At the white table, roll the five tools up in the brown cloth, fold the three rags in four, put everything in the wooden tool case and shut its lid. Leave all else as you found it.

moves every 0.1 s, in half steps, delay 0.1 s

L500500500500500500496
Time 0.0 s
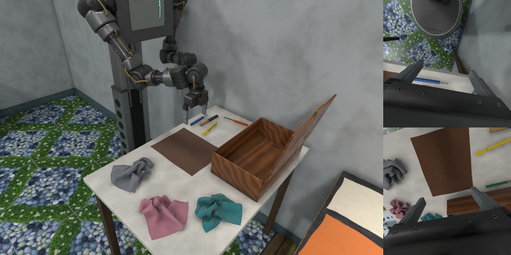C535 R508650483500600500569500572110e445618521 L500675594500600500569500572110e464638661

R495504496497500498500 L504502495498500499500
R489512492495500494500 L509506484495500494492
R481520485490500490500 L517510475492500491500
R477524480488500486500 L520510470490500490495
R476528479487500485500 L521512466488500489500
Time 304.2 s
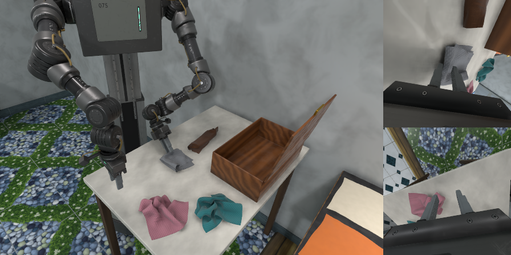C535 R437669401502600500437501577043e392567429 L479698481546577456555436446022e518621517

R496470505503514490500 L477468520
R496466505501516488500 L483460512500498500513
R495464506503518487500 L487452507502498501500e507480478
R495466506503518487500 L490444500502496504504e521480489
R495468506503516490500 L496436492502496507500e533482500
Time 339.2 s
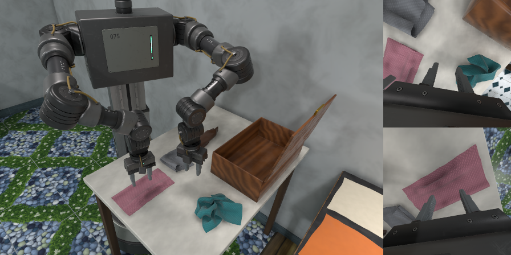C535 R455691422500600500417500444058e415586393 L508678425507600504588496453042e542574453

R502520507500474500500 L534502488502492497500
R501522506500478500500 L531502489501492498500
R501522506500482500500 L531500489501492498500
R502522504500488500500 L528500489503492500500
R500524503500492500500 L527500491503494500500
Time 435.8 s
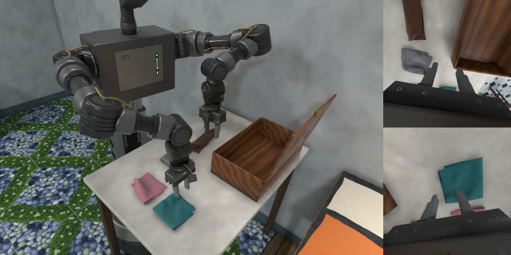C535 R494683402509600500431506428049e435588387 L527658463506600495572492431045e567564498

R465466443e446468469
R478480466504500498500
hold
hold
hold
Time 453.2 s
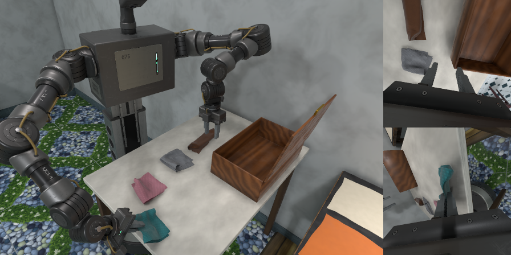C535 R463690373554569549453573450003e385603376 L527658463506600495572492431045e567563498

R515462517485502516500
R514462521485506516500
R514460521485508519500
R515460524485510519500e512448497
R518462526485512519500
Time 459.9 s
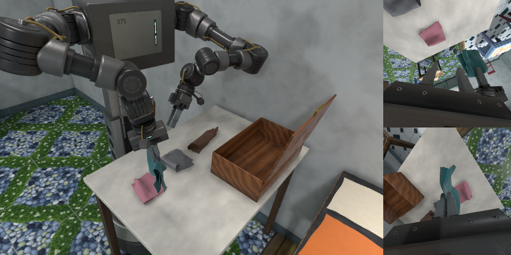C535 R475636396520598505408520465003e409540377 L481633441462574444530452417045e566587502

L507490478464484491500e461618568
L525496487471478485500e456614574
L541508499479474481500e450606582
L556518510489472479500e446600587
L565528524497470475500
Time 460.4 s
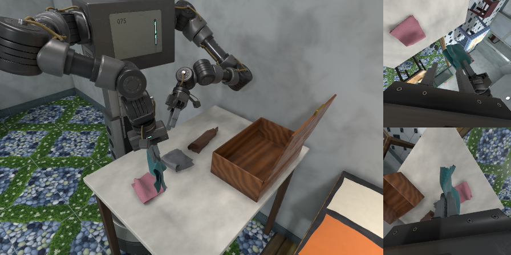C535 R475636396520598505408520465003e409540377 L484632437477558422534429438045e557614518

L572536537505470474500e439580590
L573546553513470473500e439568590
L574550564519472472500e442556586
L570554576526474472500e440548585
L564554581529478475500e445538579
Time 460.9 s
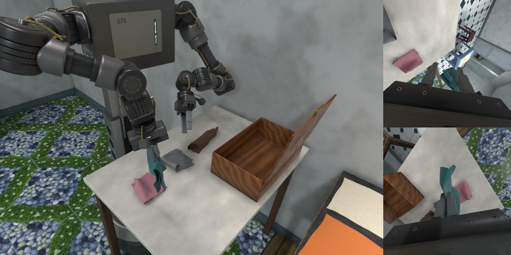C535 R475636396520598505408520465003e409540377 L501642446509564424532425441045e543632540

L557552586531480479500e447530573
L549548588532484481500e452522566
L540542586532486484500e457516560
L532538580533488487500e463510552
L525532572528490489500e467508543
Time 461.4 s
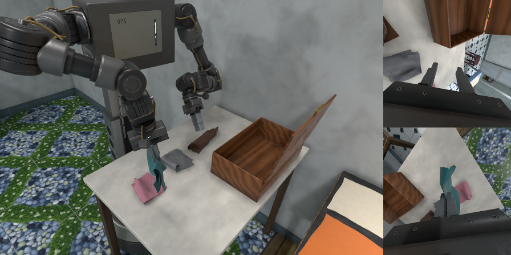C535 R475636396520598505408520465003e409540377 L515655469534579448529439426045e529639561

L520526560523494493500e472506537
L514518548519496495500e478504529
L509512534514496495500e485502519
L504506521
hold
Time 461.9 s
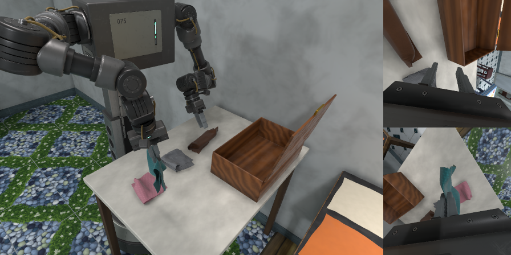C535 R475636396520598505408520465003e409540377 L519660481540584463530450418045e525640568

hold
L501500498502500501500
hold
hold
B500500503
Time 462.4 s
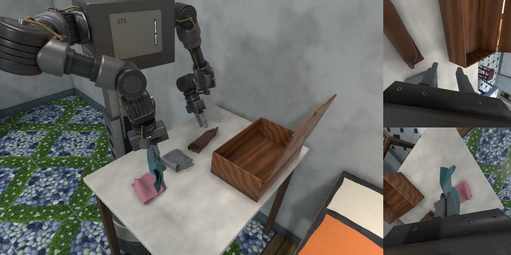C535 R475636396520598505408520465003e409540377 L520661482540584464530451418045e524640568

B500500510
B500500520
B500500531
R503500502 L500500503 B500500540
B500500549
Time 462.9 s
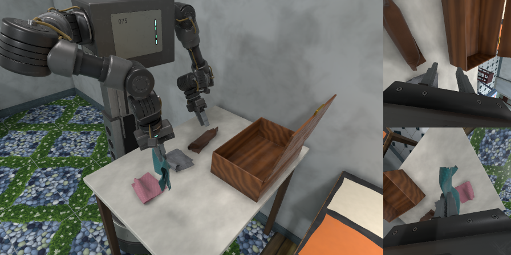C535 R481636399520598506410520461003e416540376 L522661487542584467534451420045e522640573

L500500503 B500500557
B500500564
R502498501500498500500 B500500570
B500500576
L500500503 B500500578
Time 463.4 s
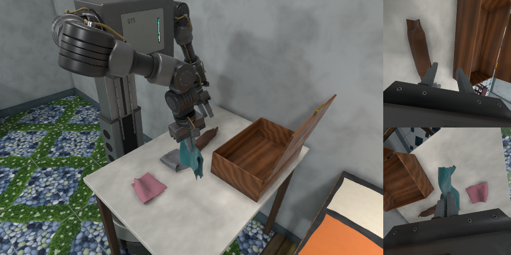C535 R507636413518598510421520442003e448540377 L527661508548584476551451429045e508640592

R500500503 B500500581
B500500583
B500500583
B500500581
B500500579
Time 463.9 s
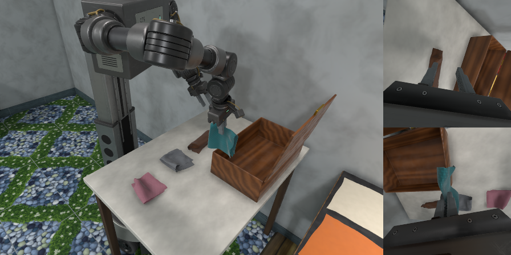C535 R538636445513598515444520419003e498540394 L526661541553585493571451449045e479640616

B500500575
B500500569
B500500564
B500500556
R500500497 B500500548
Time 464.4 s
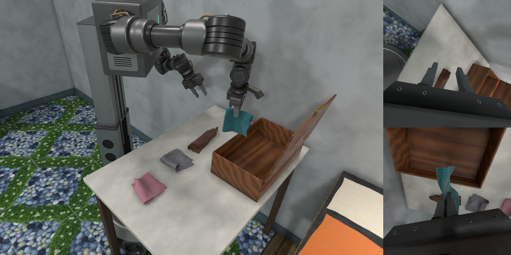C535 R554636473509598518465520408003e523540411 L519661564553584506581451467045e458640625

R498500496 L500500497 B500500539
B500500530
B500500520
L501498498 B500500510
R500500497 B502500497
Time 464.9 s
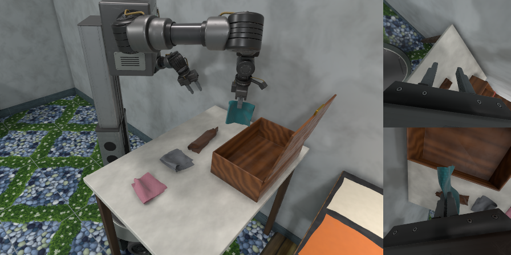C535 R559636490507598519478520405003e537540425 L513661575552584513585451478045e445640628

B507500482
B513500464
R504502495 L505502496 B518499450
L506502495 B522499438
R502502494502502501500 B524498433
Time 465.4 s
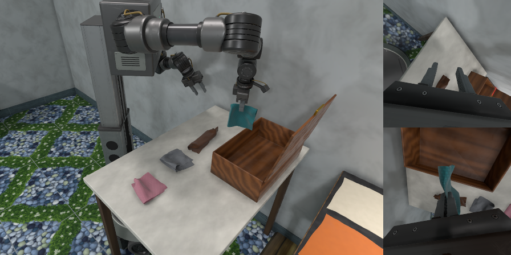C535 R560636476509598518467520408003e530540411 L524661566553584507582451469045e466640624

B526498429
R497498498 B525498431
B523499438
B520499446
B515499458
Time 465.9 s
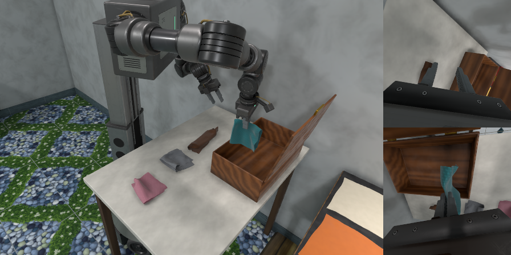C535 R558636447513598516447521418003e516540392 L543661542553585495573451452045e496640614

R500498503 B509499474
hold
R498496506 L495498506
R498498506497500500500
hold
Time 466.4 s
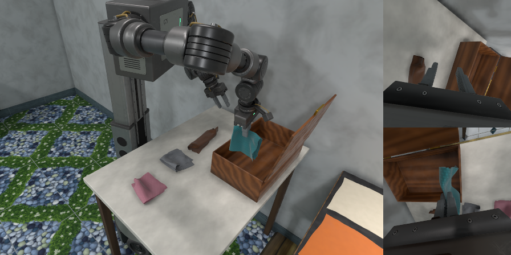C535 R556636437514598515440521422003e510540385 L549661533553584491569451446045e507640609

hold
hold
hold
hold
hold
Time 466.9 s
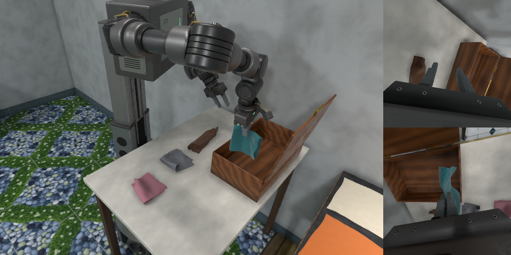C535 R556636436514598514440520422003e510540386 L549661533553584491569451446045e507640609

hold
hold
B500500500
hold
hold
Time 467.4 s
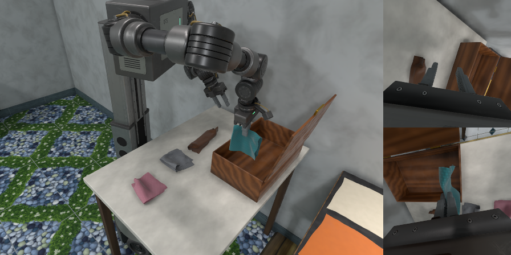C535 R556636437514598514440520422003e510540386 L549661533553584491569451446045e507640609

hold
R502500504
R512502517501502498500
R525502537500504497500
R536504552498504496500
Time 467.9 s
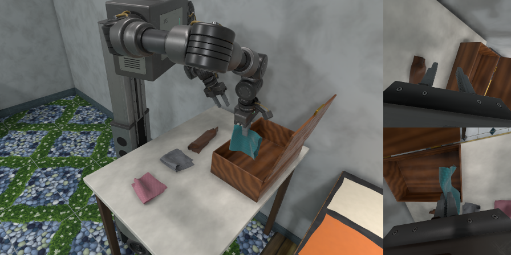C535 R557636439514598515440520423003e512541388 L549661533553584491569451446045e507640609

R541504562499504494500
R545506567499506494500
R546506568502506494500
R548506569502504494500e543506563
R549506568502504494500e540508563
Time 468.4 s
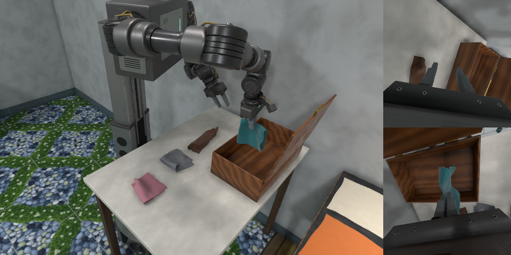C535 R568638454519597514438523425003e523544401 L549661533553584491569451446045e507640609

R548508569502504497500e537510564
R548508572505504496500
R548510572505502496500
R549510570508502496500
R549510570508502496500
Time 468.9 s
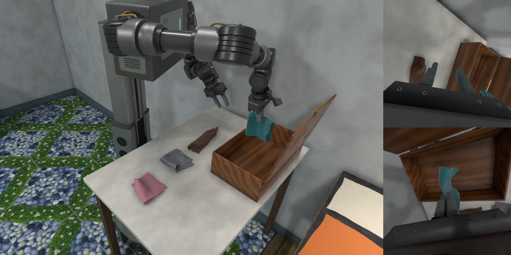C535 R579640469522596516437526427003e530547414 L549661533553584491569451446045e507640608

R549512568509502494500
R549514565508502493500
R545516562508502493500
R544518558506502495500
R542520554506502495500
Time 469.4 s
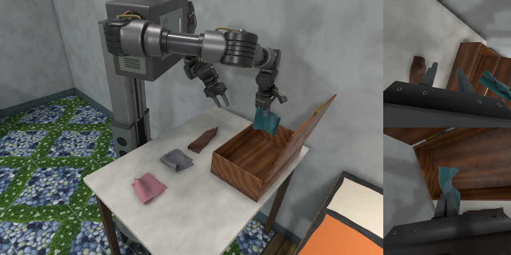C535 R592643487526594522437534430003e536555431 L549661533553584491569451446045e507640608

R541524549508504493500
R538528546508502493500
R534532541508502493500
R531534536506502495500
R524538528505502494500
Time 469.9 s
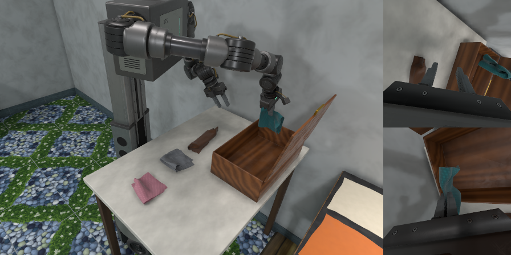C535 R602650499530591527437541434003e538564443 L549661533553584491569451446045e507640608

R522540524505500494500
R517546521504500495500
R515548517504500495500
R512548514504500495500
R509546512504500495500
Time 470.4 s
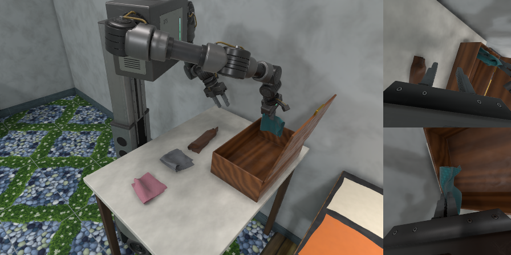C535 R606660504533589530439545435003e537572450 L549661533553584491569451446045e507640608

R505542506505500496500
R503540502505500496500
R502534501504500495500
R500528503
R500516500
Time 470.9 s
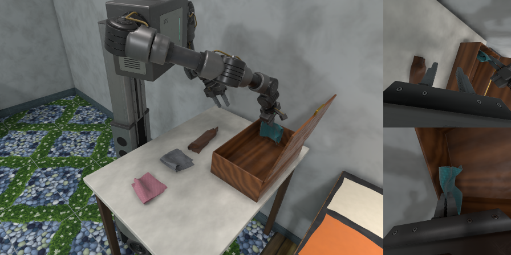C535 R608671506537587533440549437003e534582454 L549661533553584491569451446045e507640609

R500506500501500498500
hold
hold
hold
R497508498503500500500
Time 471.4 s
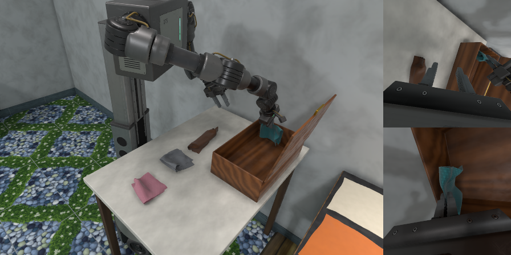C535 R608673506537586534441550437003e534583454 L549661533553584491569451446045e507640609

R492516494
R487522490504502498500
R485522486505502496500e497510470
R482520481505500496500e495508461
R478518476504498495500
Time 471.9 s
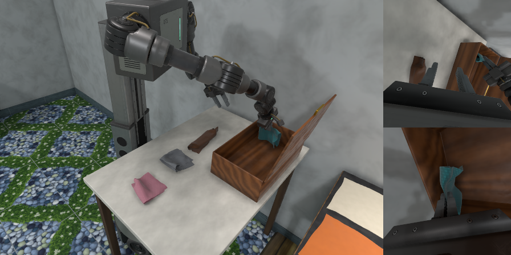C535 R605677504539585536441553439003e533585449 L549661533553584491569451446045e507640609

R475518473504500495500
R473518472505500496500
R475520473505500496500
R475524476505500496500
R477526480
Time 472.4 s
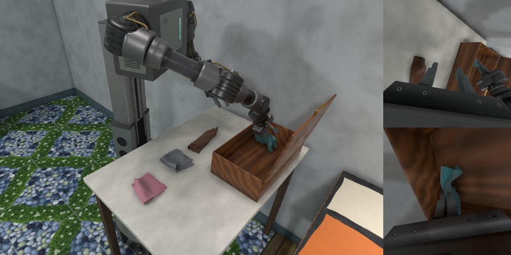C535 R599681497541582539443557440003e530589437 L549661533553584491569451446045e508640609

R482526481504500498500
R483528482504500495500
R482530484504500495500
R485528483504500495500
R487528485
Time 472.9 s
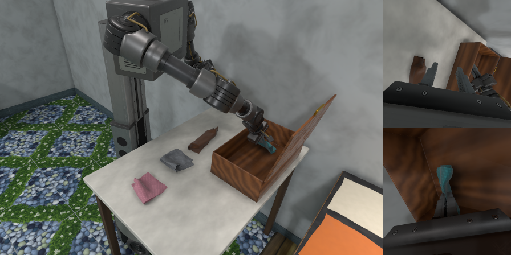C535 R595688493544580541445560442003e527594432 L549661533553584491569451446045e508640609

R485528486504500498500
R487528487502500497500
R488526489502500497500
R492520491
R495512494
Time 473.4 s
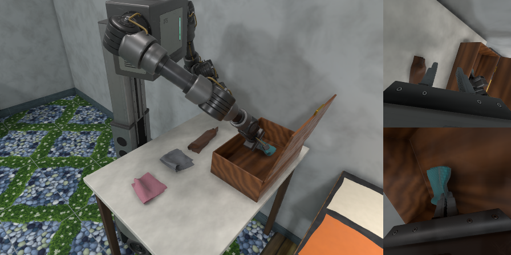C535 R592694490546578543446562443003e523599430 L549661533553584491569451446045e507640609

hold
R500500500
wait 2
R498500499500500500512
R496500495500500500516
R494500491
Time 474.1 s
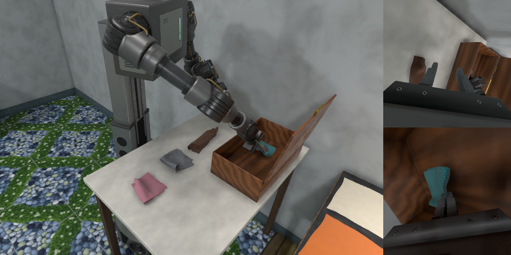C535 R591696489546578543447563443003e523600429 L549661533553584491569451446045e508640609

R491500488
R487500485499500502500
R480500480498500503500
R478498476495500506500
R475500473491500508500e506478479
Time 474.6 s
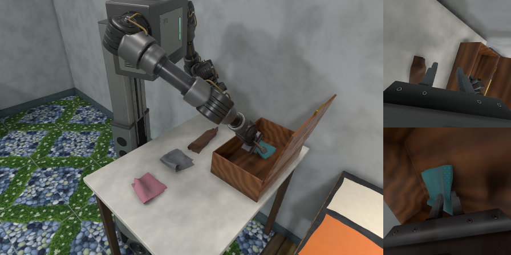C535 R589696486545579542446562443019e522600425 L549661533553584491569451446045e508640609

R475500476490500510500e510476487
R480500480490500510490
R484504485487500513500
R486508489485500513481
R488510496485500513500
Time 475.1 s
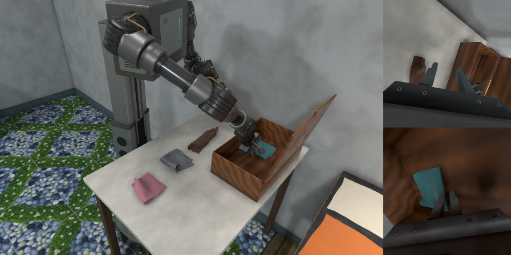C535 R583696480538585536441552438009e524595423 L549661533553584491569451446045e507640609

R491512498485500513500
R500510503489500512500
R505506506491500508500
R512502511494500505500
R513500515495500504500
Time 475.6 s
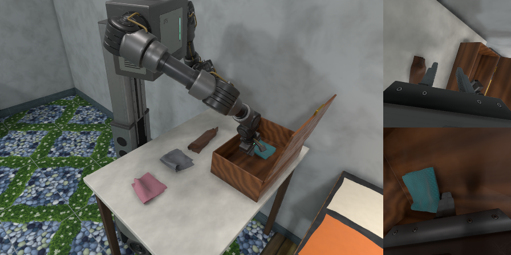C535 R582699480529592526437539433000e527593431 L549661533553584491569451446045e507640609

R517500521498500503500
R519500522
R521500521499500502500
R520500520e501512538
R513500515499500502500e500512533
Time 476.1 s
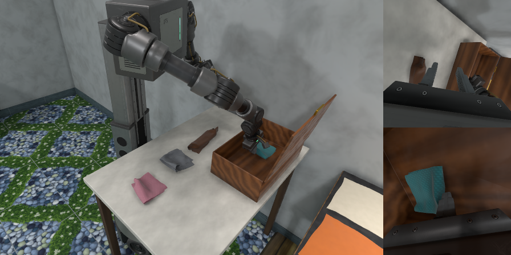C535 R586699485527593524436536432000e528594440 L549661533553584491569451446045e507640609

R508500509499500502510
R503494502497500500509
R498488493497500500515
R494480485499500502500
R490472480498500503512
